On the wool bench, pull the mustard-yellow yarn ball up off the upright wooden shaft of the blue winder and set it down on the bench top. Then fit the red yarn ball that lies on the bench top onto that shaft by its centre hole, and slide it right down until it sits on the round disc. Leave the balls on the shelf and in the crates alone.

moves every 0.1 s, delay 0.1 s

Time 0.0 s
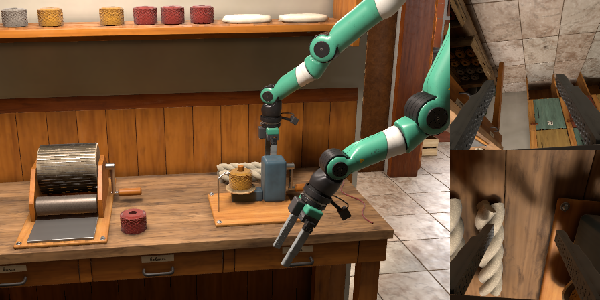C518 R538665709500600500513500401080e577561690 L532665553453588494512500401080e614581563

hold
R491500504502500504500e507508497 L504496504500500501500
R479499510505500511500e517519492 L511490511500501502500
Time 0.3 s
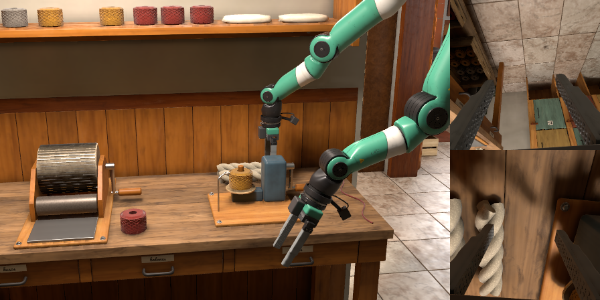C518 R538665709499600500513501401080e578562689 L532664553452588494513500401080e615581563

R472498514508500517500e528528486 L522482521500502504500
R474497513509500519500 L531474530499504506500
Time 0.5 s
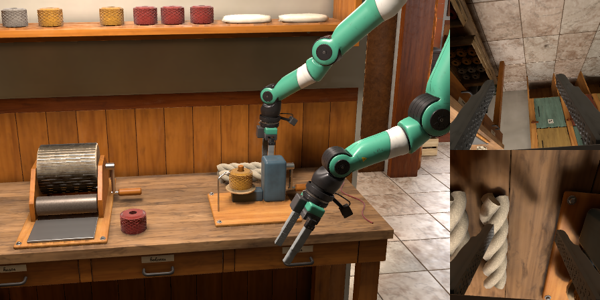C518 R533665711491599504512506401080e582566688 L535662556451587494512500401080e621583565

R480495510509500518500 L537468537499505508500
R488493506508500517500 L541464541499506510500
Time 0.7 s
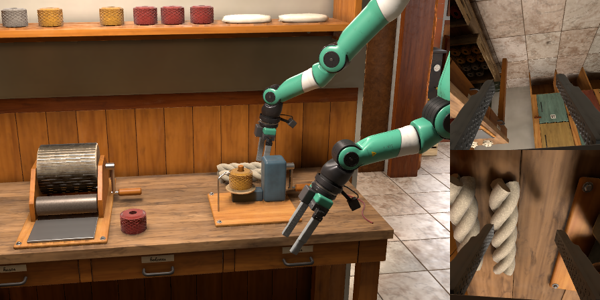C518 R529664713480597510511512401080e587571685 L541657562447585495509500400080e631585566

R495490502507500515500 L543462542500507511500
R501488500506500513500 L543461543500507511500
